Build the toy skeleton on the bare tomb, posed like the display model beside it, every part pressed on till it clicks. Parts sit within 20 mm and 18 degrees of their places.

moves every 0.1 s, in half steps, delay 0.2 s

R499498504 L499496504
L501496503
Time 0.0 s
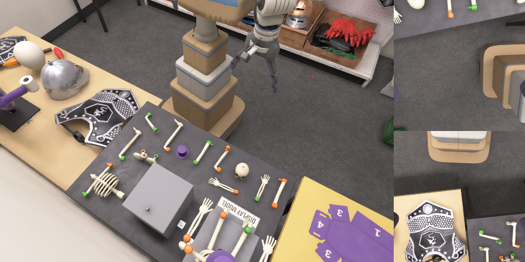C559 R467615456500600500577500436126t500426646i500574647e438539506 L542627374500600500423500564126t500575646i500426647e581545412

L506496500497494501500
R501498504 L515496499497484503500
L525496495496476505500e526502511
L534496492495466509500e533502515
L540498492496458511500e545510517
L544504493497450516500e555518520
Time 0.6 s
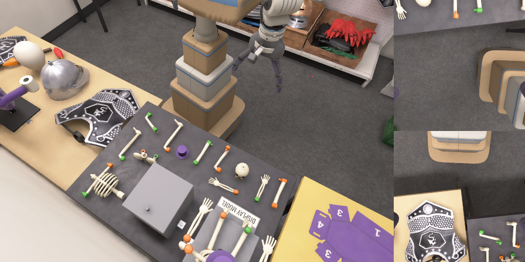C559 R467615456500600500577500436126t500426646i500574647e439539506 L545627373498600498417499556126t500575646i500426647e585546413

L541512497498444518500e558524521
L538520500501438521500e563532520
L530528504505436525500e563542520
L516534509510436528500e560552517
L498540514515436532500e555562512
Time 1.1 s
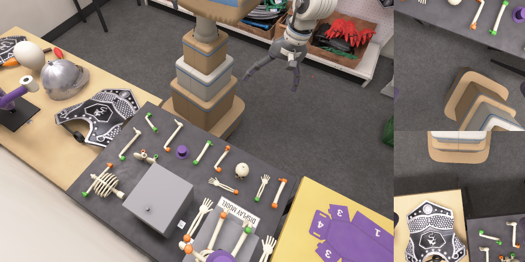C559 R467615456500600500577500436126t500426646i500574647e438539506 L556630370483598492402484509126t500575646i500426647e601551419

L477546518521436534500e549572505
L457548522524438535500e538578500
L437544526528444536500e524582491
L416538532533450536500e516578484
L402528536535456535500e502576475
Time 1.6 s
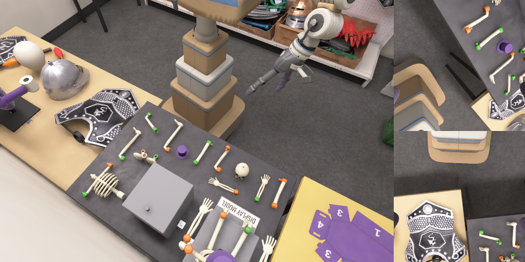C559 R467615456500600500577500436126t500426646i500574647e438539506 L552642373459591491423460449126t500575646i500426647e616569422

L395516539536462531500e491568470
L393504543536470526500e482554465
L397498546536474524500e471544465
L402490548536478520500
L411484549532482517500
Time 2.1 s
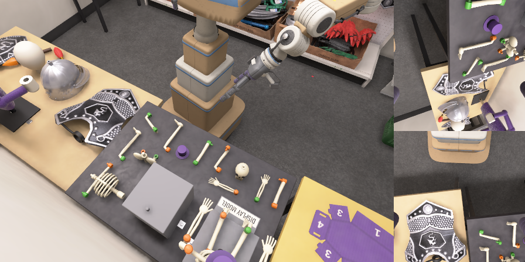C559 R467615456500600500577500436126t500426646i500574647e438539506 L525649383436577498463467413126t500575646i500426647e615588416

Re506502496 L424480547527486513500e468516469
L435482544525490508500e469506471
L442480542522492505500e469498473
L457484534516492503500e474498477
L470488526512494502500e482498486
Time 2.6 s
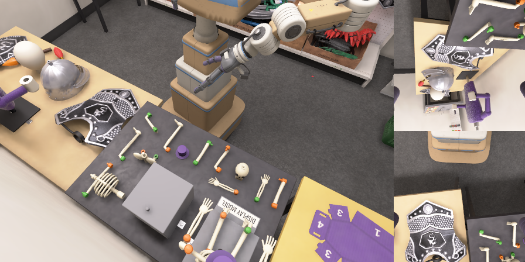C559 R467615456500600500577500436126t500426646i500574647e438539506 L502646395426567508481490402126t500575646i500426647e607594407

L481490519508498501500e487498494
L490492511504498501500e493498496
L496496507502500501500
hold
hold
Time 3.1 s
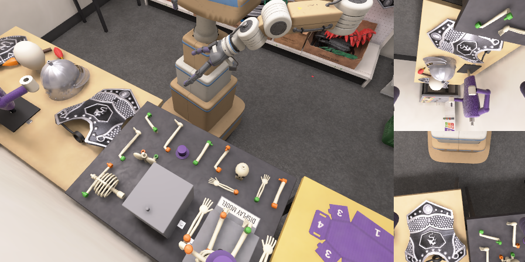C559 R467615456500600500577500436126t500426646i500574647e438539506 L495644401424565511485500401126t500575646i500426647e602594403

hold
L501496503
Lt500495500i500506500
L501494504t500488500i500512500
Lt500488500i500512500
L501494504t500490500i500511500
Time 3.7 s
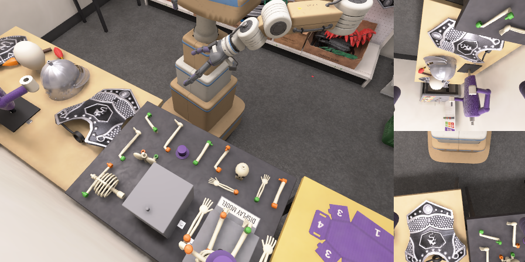C559 R467615456500600500577500436126t500426646i500574647e438539506 L495644401424564512485500401126t500572646i500429647e602594403

Lt500493500i500511500
Lt500495500i500511500
Lt500495500i500511500
Lt500494500i500511500
Lt500493500i500511500
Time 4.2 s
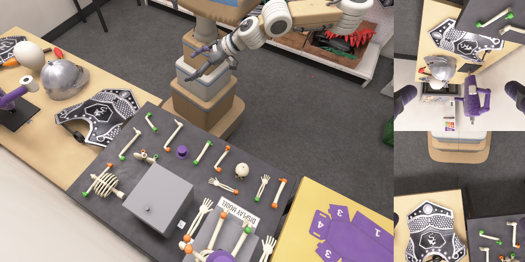C559 R467615456500600500577500436126t500426646i500574647e438539506 L495643401424564512485500401093t500557646i500447647e602594403

L498496506t500492500i500511500
L498494506t500492500i500512500
L501494504499498502500t500492500i500512500
L501496504t500492500i500512500
L499498504500500500500t500492500i500512500
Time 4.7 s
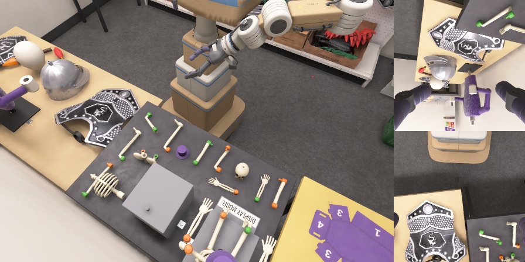C559 R467615456500600500577500436126t500426646i500574647e438539506 L494643402424564512485500401067t500546646i500463647e602593403

Lt500489500i500506500
Lt500488500i500506500
Lt500488500i500504500 B501501500
L501496503t500497499i500504499 B503507502
Lt500487496i500521493 B507516504
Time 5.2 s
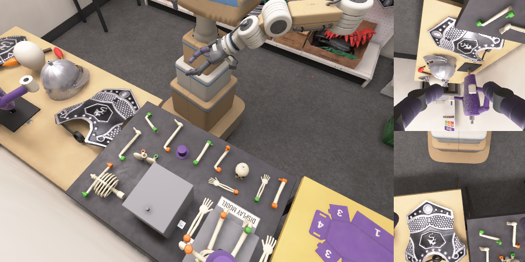C559 R467615456500600500577500436126t500426646i500574647e438539506 L494643402424564511485500401039t500531647i500475647e602594403

Lt500496499i500503499 B512525507
Lt500485496i500519493 B517534510
Lt500501502i500490503 B521543512
B523549513
B525554514
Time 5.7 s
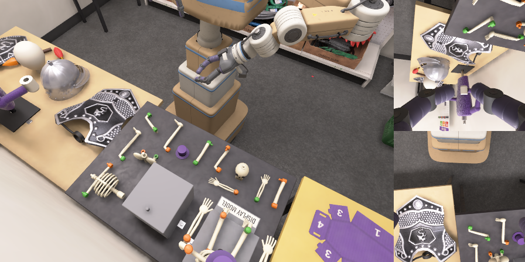C559 R474615442500600500578500438126t500426646i500574647e444539493 L503643388424564509488500401011t500518644i500490643e609594395

B527558516
B528559517
B528560517
B527557515
B526555514
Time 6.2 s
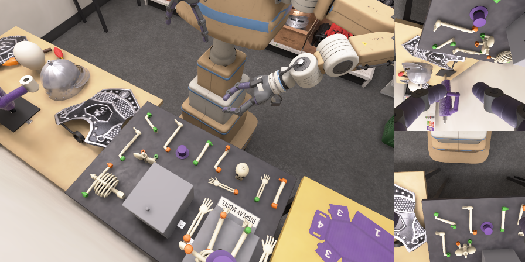C559 R493615409500600500582500442126t500426646i500574647e459539460 L526643357423564505494500400027t500522646i500478646e630594371

B523548513
B520542512
B516535510
B512525507
B508516504
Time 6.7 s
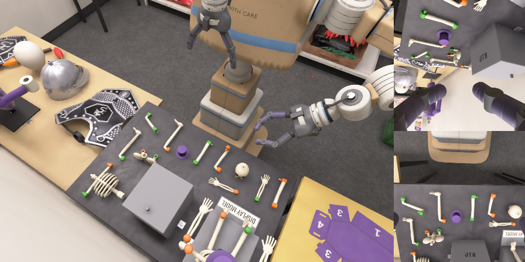C559 R511615382500600500585500447126t500426646i500574647e475539429 L546643331423564501499500400027t500522646i500478646e651593349

hold
hold
hold
hold
hold
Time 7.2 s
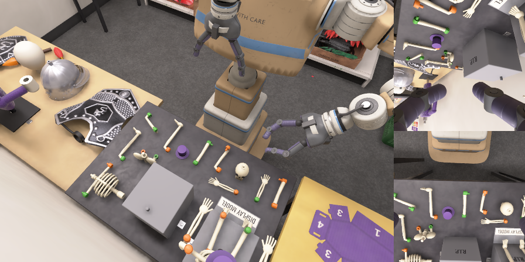C559 R515615377500600500585500448126t500426646i500574647e479539421 L550642327423564500500500400027t500522646i500478646e657593343

hold
hold
hold
hold
hold
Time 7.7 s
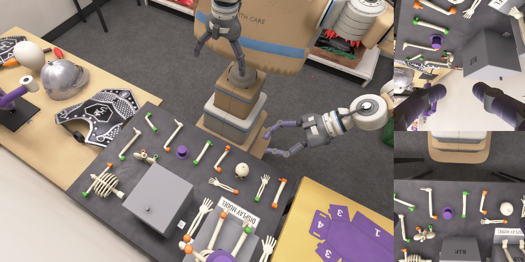C559 R515615376500600500585500448126t500426646i500574647e480539421 L551643326423564500500500400027t500522646i500478646e657594343

hold
B505501500
B514503501
B523504501
B531506501
B537507502
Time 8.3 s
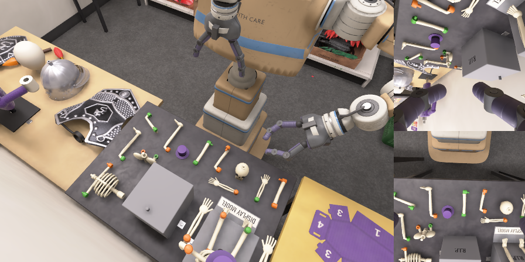C559 R514615374500600500585500448126t500426646i500574647e479539418 L550642324423564500500500400028t500522646i500478646e656594341

B539508502
B538507502
B536507502
B531506501
B524504501
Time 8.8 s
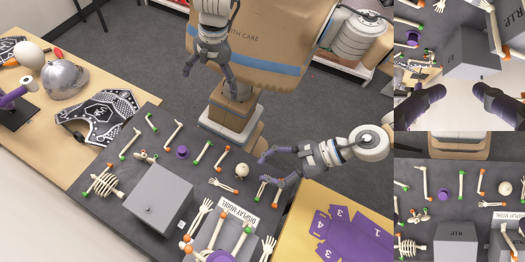C559 R507615354500600501586500448126t500426646i500574647e472539399 L543643305423564500500500400028t500522646i500478646e649594323

B515503501
B507501500
hold
hold
hold
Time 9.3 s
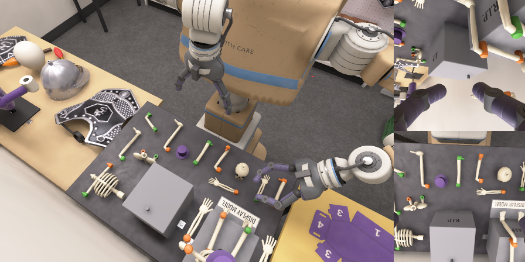C559 R504615344500600500586500448126t500426646i500574647e468539389 L540643294423564500501500400028t500522646i500478646e646593313

hold
R485512487494488492500t500506500i500493500
R473524474488474486500t500512500i500488500
R461538464483464482500i500489500
R455550458478460478500t500510499i500490499
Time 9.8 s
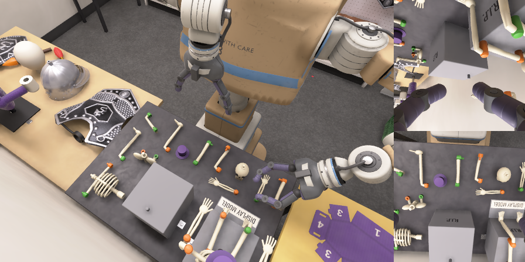C559 R503616343502600499587498451126t500427646i500572647e465540388 L540643294423564500501500400028t500522646i500478646e646594313

R447566456469458477500t500507500i500489500
R441576460463460479500t500506500i500489500
R438584469459466483500t500505500i500488500e395572519
R437586482459474489500t500506500i500489500
R432590495461480496500t500507500i500489500 L501496504
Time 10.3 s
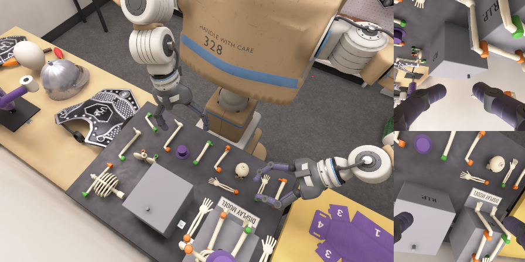C559 R490632330525595480596473490095t500442646i500554647e439553388 L540643294423564499501500400028t500522646i500478646e646594313

R430590509464486501500t500508500i500488500
R430586521467492506500t500508500i500488500
R428582533471498512500t500508500i500488500e443564551
R431574545477502518500t500508500i500488500
R435568550483504520500t500508500i500495500e459564554
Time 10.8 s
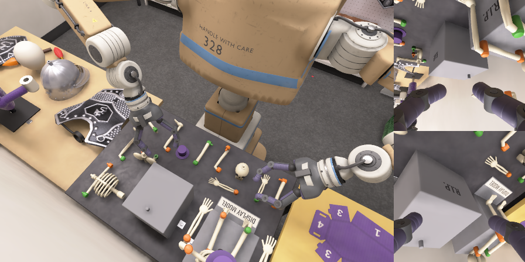C559 R472656329533583455594472517068t500453646i500538647e416574398 L540643295423564499501500400028t500522646i500478646e646594313

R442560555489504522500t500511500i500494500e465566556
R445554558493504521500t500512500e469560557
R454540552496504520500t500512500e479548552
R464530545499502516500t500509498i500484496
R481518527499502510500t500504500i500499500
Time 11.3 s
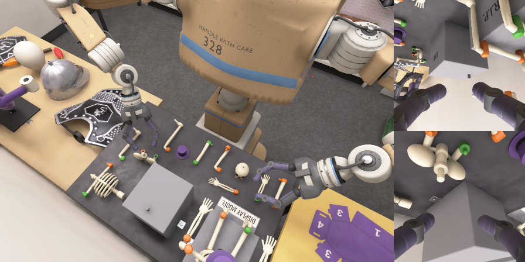C559 R455675342517580443598492517043t500467646i500527647e406590414 L540642295423564499501500400028t500522646i500478646e646593313

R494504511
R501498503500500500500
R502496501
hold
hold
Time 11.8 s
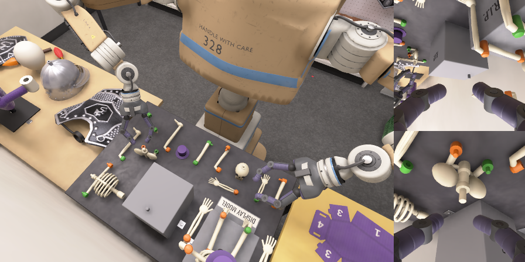C559 R450680348509581442599500516032t500475646i500523647e404595420 L540643295423564499501500400028t500522646i500478646e646593313

R499492504503486503500t500497500i500504500
R496488505504468506500
R492490510506458506500
R487494515509450505500
R484504522508446502500
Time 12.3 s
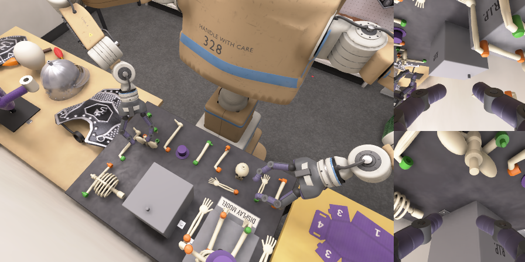C559 R450678348514582445596502527037t500473646i500527647e404593421 L540643295423564499501500400028t500522646i500478646e646593313

R482512530504444499500e495508522 Le497500495
R481518532500450494500
R484522530497458491500
R486524529494466492500
R490524524494474494500
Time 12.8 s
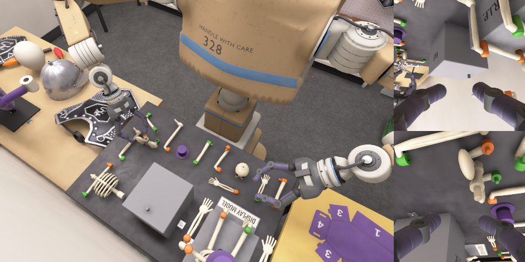C559 R446681355537584461572500569040t500472646i500528647e402592426 L540643295423564499501500400028t500522646i500478646e646593313

R493514515495486496500
hold
R501498503
hold
hold
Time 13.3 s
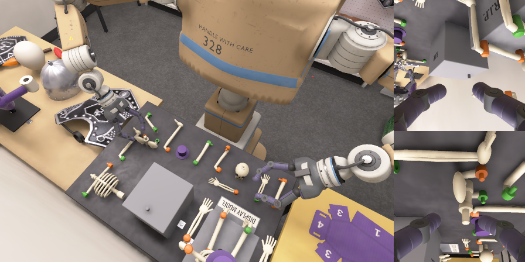C559 R444686360548581466557500582040t500472646i500528647e402595429 L540643295423564499501500400028t500522646i500478646e646593313

hold
hold
R501496503
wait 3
R513518504500504500500t500505500i500494500
R526538504500506500500
R527540500500506500500t500505500
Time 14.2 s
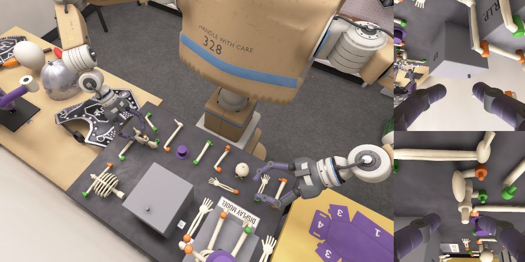C559 R444685360548581466557500582040t500472646i500528647e402595429 L540643295423564499501500400028t500522646i500478646e646593313

R521532494t500505500i500494500
R515524492t500505500i500494500
R513518494t500505500
R507508498t500505500i500494500
Rt500505500i500494500
